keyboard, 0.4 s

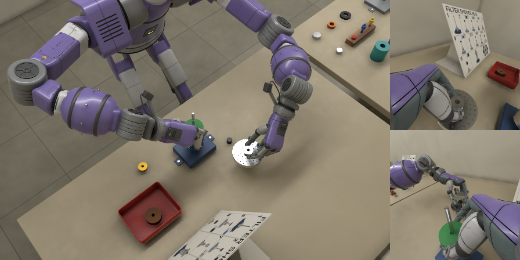R -26 1001 648, 28 76 59, 90 0 -43, 36, tips 15 11 125, 15 80 125, 7 45 67, -10 42 59. L 141 1054 601, -64 77 -5, -8 0 100, 14, tips 15 -26 124, 15 -66 126, 7 -44 67, -10 -41 60. Base. Camera 1142, -2 84 54, 100 2 0

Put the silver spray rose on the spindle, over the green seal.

R> a7 r13 s13 z5 thumb 0 -1 0 index 0 2 0 middle 0 -1 6 ring 0 -2 6 L> a36 r79 w12 x14
